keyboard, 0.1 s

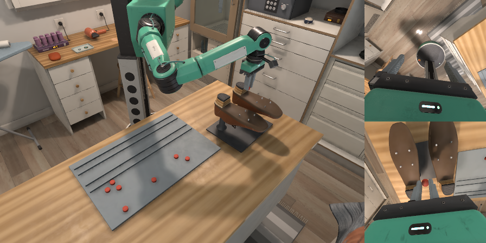R 286 557 879, -1 100 1, -72 0 -70, 19. L 233 426 1558, 0 100 0, -12 0 -99, 110. Base. Camera 797, 0 65 76, 100 0 0

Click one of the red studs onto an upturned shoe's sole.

R> d21 f2 w9 x9
